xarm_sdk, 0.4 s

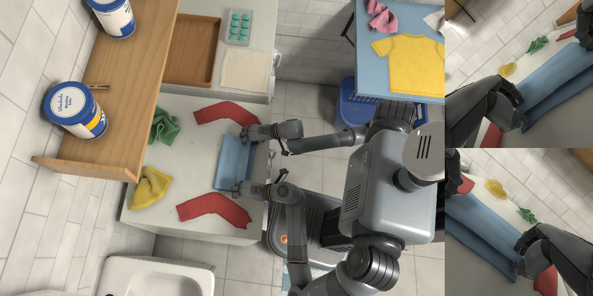R 488 -167 877, 25 3 -97, 96 12 25, 25, tips 17 26 124, 25 68 125, 6 68 124, -14 68 121. L 461 44 878, 25 3 -97, -96 -11 -25, 26, tips 17 -26 123, 25 -68 124, 6 -68 124, -15 -69 121. Base. Camera 469 305 2095, 10 -32 -94, -96 -28 0
right.set_servo_cartesian([487.7, -167.1, 877.1, 165.4, 0.2, 97.1])
right.set_gripper_position(221)
right.move_thumb(17.1, 26.3, 123.7)
right.move_index(25.4, 67.9, 124.6)
right.move_middle(5.6, 67.7, 124.4)
right.move_ring(-14.4, 67.7, 121.0)
left.set_servo_cartesian([461.0, 43.6, 878.3, -165.4, 0.3, -83.5])
left.set_gripper_position(230)
left.move_thumb(16.9, -25.7, 123.3)
left.move_index(25.5, -68.1, 124.1)
left.move_middle(5.6, -68.1, 124.4)
left.move_ring(-14.5, -68.7, 120.9)
base.move(0.0, 0.0, 0.0)

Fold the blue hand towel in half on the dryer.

right.set_servo_cartesian([486.6, -168.4, 876.6, 169.7, 0.5, 97.2])
right.set_gripper_position(375)
right.move_thumb(16.6, 15.4, 123.6)
right.move_index(26.5, 74.5, 124.6)
right.move_middle(5.6, 75.4, 124.4)
right.move_ring(-15.5, 75.4, 121.0)
left.set_servo_cartesian([460.2, 43.6, 877.7, -169.4, 0.4, -83.5])
left.set_gripper_position(355)
left.move_thumb(16.9, -18.1, 123.3)
left.move_index(26.5, -74.9, 124.1)
left.move_middle(5.6, -74.8, 124.4)
left.move_ring(-15.6, -75.4, 120.9)
